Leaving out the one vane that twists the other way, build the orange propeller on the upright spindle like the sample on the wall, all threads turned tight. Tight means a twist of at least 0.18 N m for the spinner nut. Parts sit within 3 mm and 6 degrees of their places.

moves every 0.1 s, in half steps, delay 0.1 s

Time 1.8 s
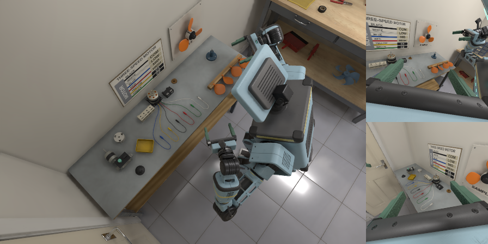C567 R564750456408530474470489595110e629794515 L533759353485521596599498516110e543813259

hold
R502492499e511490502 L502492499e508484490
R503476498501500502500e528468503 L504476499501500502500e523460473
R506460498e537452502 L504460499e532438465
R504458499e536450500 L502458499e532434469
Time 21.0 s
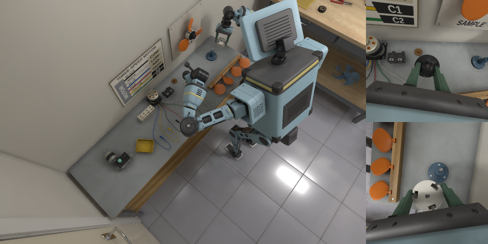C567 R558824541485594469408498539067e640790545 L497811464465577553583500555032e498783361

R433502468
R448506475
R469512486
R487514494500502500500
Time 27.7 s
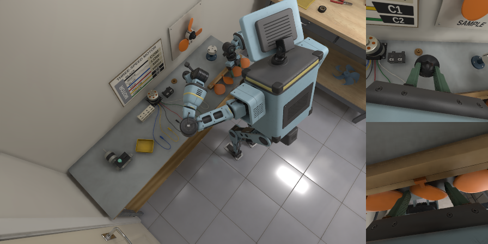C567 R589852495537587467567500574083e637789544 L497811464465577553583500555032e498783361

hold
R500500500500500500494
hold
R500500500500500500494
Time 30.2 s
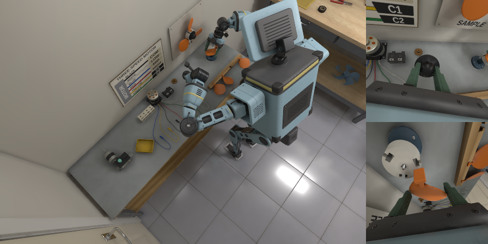C567 R536825521463586465567499426079e633772543 L497811464465577553583500555032e498783361

R441522536502554501500
R466522521503534499500
R485512508503514499500
R497502501502504501500
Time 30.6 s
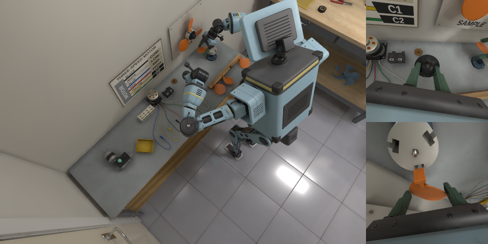C567 R523829529453586482534499406079e625771538 L497811464465577553583500555032e498783361

hold
hold
R499508497499500502500
R497512496496500503500
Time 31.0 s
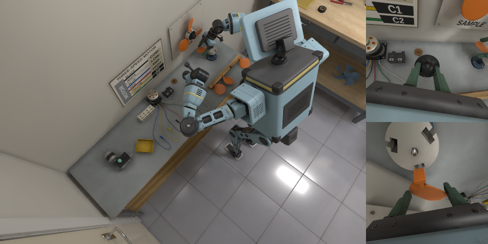C567 R522829529452586483532500405079e625771538 L497811464465577553583500555032e498783361

R499510497496500503500
hold
hold
hold
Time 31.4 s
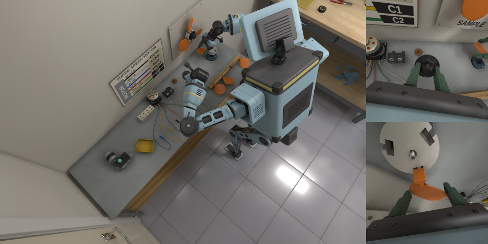C567 R522831529450585482532498405079e626773538 L497811464465577553583500555032e498783361

R499502502
hold
R500508500
R500510500
R500508500
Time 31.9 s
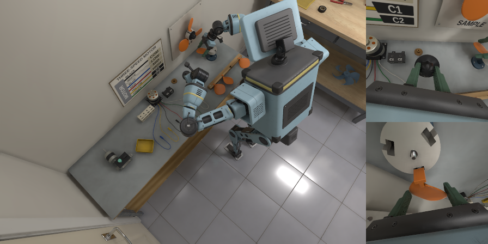C567 R522831529450585482532498405079e626773538 L497811464465577553583500555032e498783361

hold
hold
hold
R501512498503500499500
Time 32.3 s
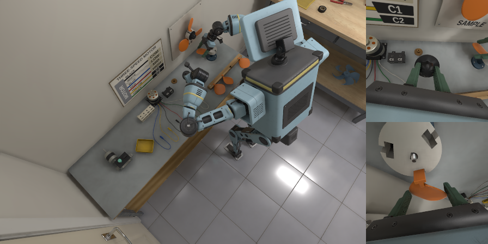C567 R522832529450585482532498405079e626774538 L497811464465577553583500555032e498783361

R501522498504498497500
R501524498
R501518498500498500500
R500510500
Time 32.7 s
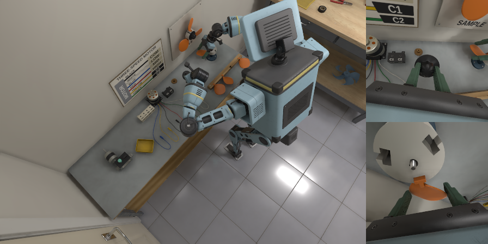C567 R522836529452586483533499405079e625775537 L497811464465577553583500555032e498783361

R500504500
R500500500
hold
R500500500500500500510
R500500500500500500508
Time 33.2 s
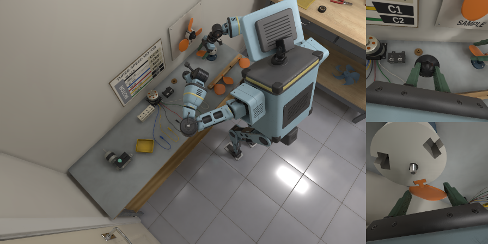C567 R522837529451586483533499406079e625776537 L497811464465577553583500555032e498783361

hold
hold
R500496500
R500470500
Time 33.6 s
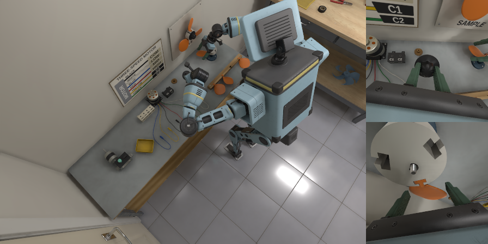C567 R522837529451586483533499406087e625776537 L497811464465577553583500555032e498783361

R505444498501496498500
R534436494503486493500
R567448485507474486500
R600470481509460480500
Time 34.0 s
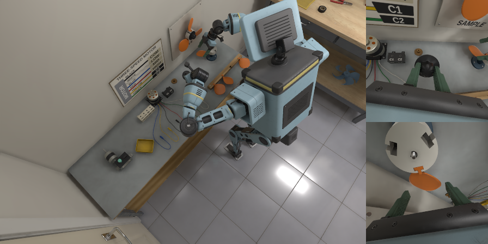C567 R525828528454587481537500407087e627770539 L497811464465577554583500555032e498783361

R621492477514450476500
R630502477519446474500
R632502478521446474500
R631502480522446477500e559460517
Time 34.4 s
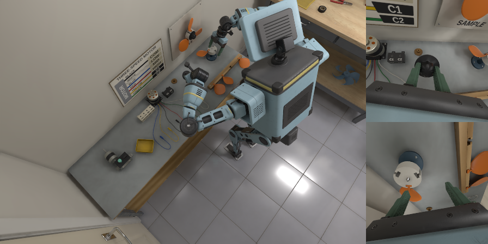C567 R549824523476595480566501425087e638763544 L497811464465577553583500555032e498783361

R631504480525446481500
R628504481526446483500
R627504485527446484500
R620514486530446488500
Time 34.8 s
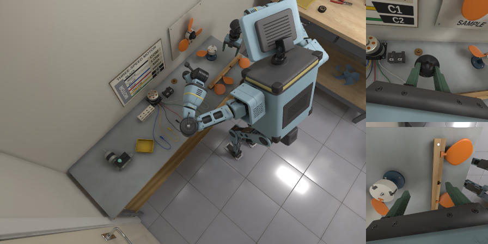C567 R576824519495600492590501456087e651755547 L497811464465577554583500555032e498783361

R607526489531446490500
R583548493529448494500
R557562496526454497500
R537564497521464499500e491516505
